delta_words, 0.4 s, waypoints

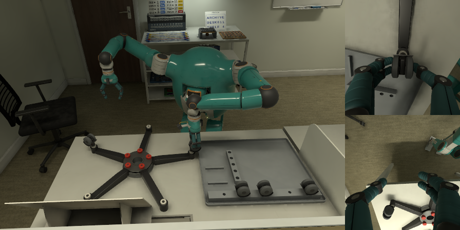R -375 680 1204, 0 100 -1, 100 0 1, 67, tips 0 -43 145, 12 41 147, -12 42 147. L 81 776 883, 0 100 -2, -20 2 98, 36, tips 0 27 145, 12 -26 147, -12 -26 146. Base. Camera 872, -2 56 83, 100 3 0

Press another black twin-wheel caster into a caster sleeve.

R right 0 open 1t500500500i500500500m500500500 L right 2 down 13 away 1 close 15t500463481i500533486m500532487 B500500500
